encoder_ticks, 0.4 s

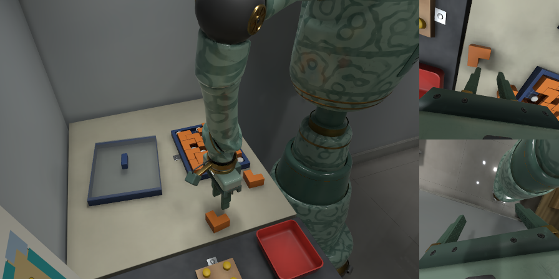R joints -2 60 -54 120 68 -86 80, 130 -282 784, -26 4 -96, 3 100 3, 110. L joints 27 94 -104 111 34 -22 -47, 88 493 806, 1 -1 -100, 91 -42 1, 37. Torso joints 423. Base. Camera -202 898 1410, 48 -60 -64, -78 -63 0
2029,2728,1429,3409,2821,1064,2962,110,2360,3114,859,3314,2437,1793,1511,37,423,0,0,2048

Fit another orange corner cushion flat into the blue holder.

2029,2728,1429,3409,2821,1064,2962,110,2360,3112,792,3251,2256,1886,1641,37,423,0,0,2048
